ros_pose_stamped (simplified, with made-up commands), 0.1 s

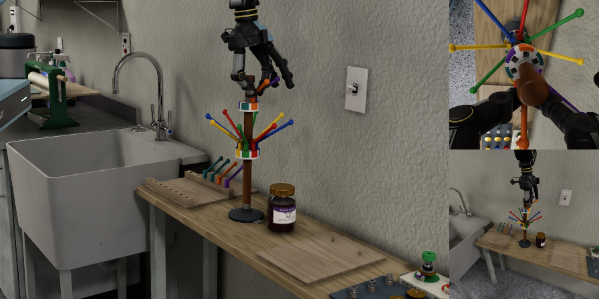R 775 137 368, 15 -1 -99, 82 56 12, 1, tips 0 -13 174, 30 94 176, 0 12 177, -30 95 176. Camera 579 -1423 612, 7 96 -25, 100 -7 1
pose: {position: {x: 0.7745, y: 0.1372, z: 0.3680}, orientation: {x: 0.467, y: 0.881, z: 0.033, w: 0.069}}
gripper: {position: 0.0010}
thumb: {thumb_x: 0.0000, thumb_y: -0.0127, thumb_z: 0.1740}
index: {index_x: 0.0303, index_y: 0.0943, index_z: 0.1759}
middle: {middle_x: 0.0000, middle_y: 0.0115, middle_z: 0.1771}
ring: {ring_x: -0.0303, ring_y: 0.0946, ring_z: 0.1761}

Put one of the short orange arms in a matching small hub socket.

pose: {position: {x: 0.7741, y: 0.1383, z: 0.3651}, orientation: {x: 0.467, y: 0.881, z: 0.033, w: 0.068}}
gripper: {position: 0.0000}
thumb: {thumb_x: 0.0000, thumb_y: 0.0107, thumb_z: 0.1614}
index: {index_x: 0.0303, index_y: 0.0944, index_z: 0.1758}
middle: {middle_x: 0.0000, middle_y: -0.0265, middle_z: 0.1541}
ring: {ring_x: -0.0303, ring_y: 0.0945, ring_z: 0.1762}
